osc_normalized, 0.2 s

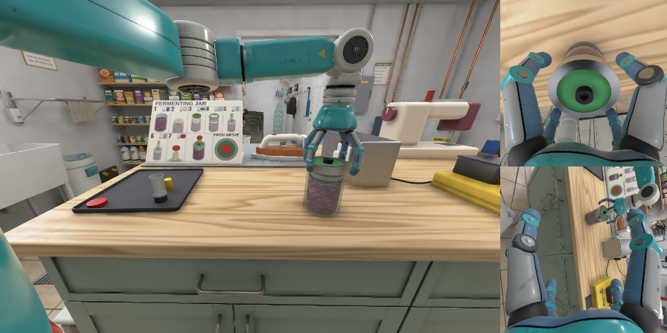R 374 -255 312, 15 83 -54, 98 -5 19, 126, tips 0 -73 123, 72 0 123, 0 72 123, -72 0 123. L 546 163 124, 0 0 -100, 95 -30 0, 104, tips 0 59 123, 59 0 123, 0 -59 123, -59 0 123. Base. Head 40 19. Camera 147 60 244, 72 61 -33, 65 -76 0

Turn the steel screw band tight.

[0.000, 0.000, 0.000, 0.000, 0.000, 0.000, -1.00, 0.000, 0.000, 0.000, 0.000, 0.000, 0.000, 0.000, 0.000, 0.000, 0.000, 0.000, 0.000, 0.001, -0.004, 0.005, -0.001, 0.001, 0.028, -0.65, 0.000, 0.000, 0.000, 0.000, 0.000, 0.000, 0.000, 0.000, 0.000, 0.000, 0.000, 0.000, 0.000, 0.000, 0.000, 0.000, 0.000]
